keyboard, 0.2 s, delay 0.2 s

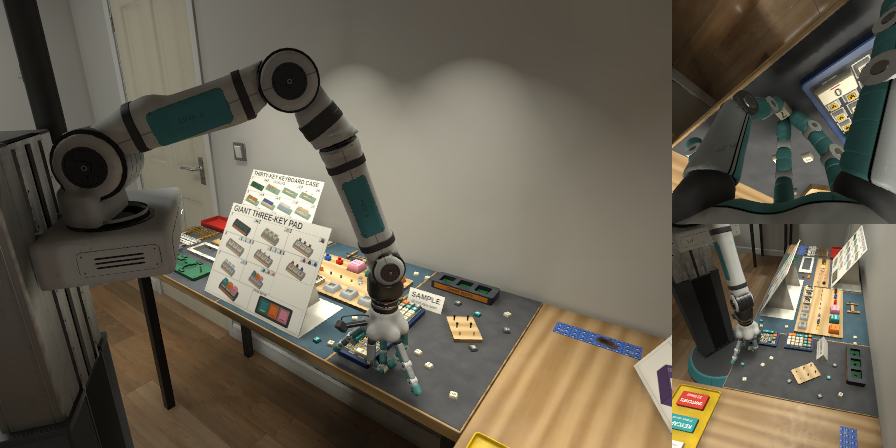R 96 620 766, 0 100 0, 66 0 75, 15, tips 0 -15 146, 110 -36 132, 9 12 146, -10 13 146, -108 -35 133. Base. Camera 644, -1 34 94, 100 2 0

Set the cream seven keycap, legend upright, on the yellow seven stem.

> r6 x1
